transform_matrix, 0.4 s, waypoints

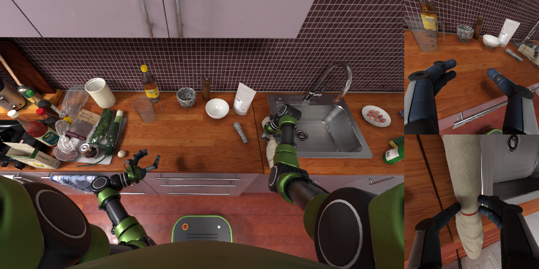R 574 -405 951, 1 -34 -94, 0 -94 34, 29, tips 0 -28 145, 12 19 146, -12 19 147. L 431 246 1046, 86 -40 -31, -38 -92 13, 56, tips 0 37 145, 12 -36 147, -12 -36 146. Base. Head 0 60. Camera 100 -1 1828, 50 0 -87, 0 -100 0
right matrix: 1.000 0.000 0.005 0.574 0.002 -0.940 -0.340 -0.405 0.005 0.340 -0.940 0.951; gripper: 0.029; thumb: 0.000 -0.028 0.145; index: 0.012 0.019 0.146; middle: -0.012 0.019 0.147
left matrix: 0.338 -0.378 0.862 0.431 -0.003 -0.916 -0.400 0.246 0.941 0.133 -0.310 1.046; gripper: 0.056; thumb: 0.000 0.037 0.145; index: 0.012 -0.036 0.147; middle: -0.012 -0.036 0.146
base: 0.000 0.000 0.000
head: -0.001 1.050

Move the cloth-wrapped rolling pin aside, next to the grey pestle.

right matrix: 1.000 0.000 0.007 0.574 0.003 -0.941 -0.339 -0.381 0.007 0.339 -0.941 0.930; gripper: 0.015; thumb: 0.000 -0.008 0.139; index: 0.012 0.004 0.141; middle: -0.012 0.003 0.141
left matrix: 0.337 -0.378 0.862 0.431 -0.002 -0.916 -0.401 0.246 0.941 0.134 -0.310 1.046; gripper: 0.057; thumb: 0.000 0.038 0.145
head: 0.001 1.049
